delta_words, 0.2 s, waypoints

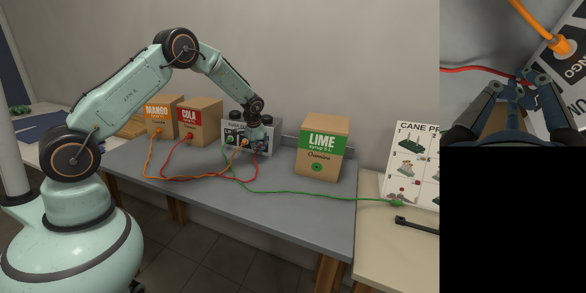R 156 475 927, 17 94 30, 46 -35 82, 20, tips 0 27 100, 11 6 148, -12 6 148. Base. Camera 532, -1 44 90, 100 2 0

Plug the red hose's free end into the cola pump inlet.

R right 0 tipaway 0 close 16t500501502i491497496m512496495 B500500500
